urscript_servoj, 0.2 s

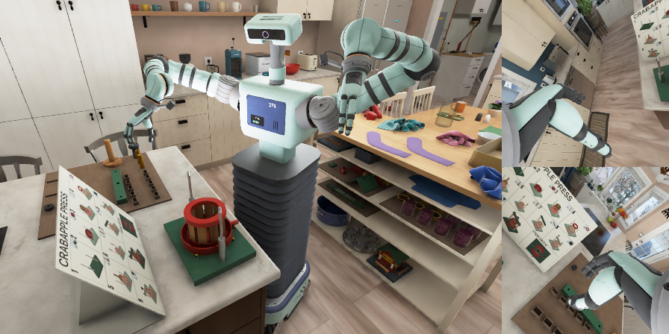R joints 99 76 -81 118 98 -93 111, 489 -227 260, 1 2 -100, 96 -26 1, 44, tips 12 11 105, 18 68 105, 4 68 105. L joints 53 135 -18 122 140 -93 79, 311 391 423, 0 0 -100, -91 -42 0, 81, tips 13 10 103, 18 -89 104, 3 -90 105. Torso joints 331. Base. Camera 924 603 644, -68 -54 -49, -63 78 1
servoj([1.7242, 1.3207, -1.4210, 2.0539, 1.7167, -1.6176, 1.9291]) # right
rq_move(115) # right
set_thumb([0.012, 0.011, 0.105]) # right
set_index([0.018, 0.068, 0.105]) # right
set_middle([0.004, 0.068, 0.105]) # right
servoj([0.9234, 2.3493, -0.3200, 2.1242, 2.4471, -1.6161, 1.3763]) # left
rq_move(0) # left
set_thumb([0.013, 0.010, 0.103]) # left
set_index([0.018, -0.089, 0.104]) # left
set_middle([0.003, -0.090, 0.105]) # left
set_torso([0.331])
set_base([0.000, 0.000, 0.0000])

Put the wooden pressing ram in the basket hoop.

servoj([1.7048, 1.4216, -1.4416, 2.0348, 1.7306, -1.6465, 1.9530]) # right
set_middle([0.004, 0.067, 0.105]) # right
servoj([0.9220, 2.3493, -0.3187, 2.1243, 2.4465, -1.6165, 1.3770]) # left
set_base([0.000, 0.000, 0.0005])
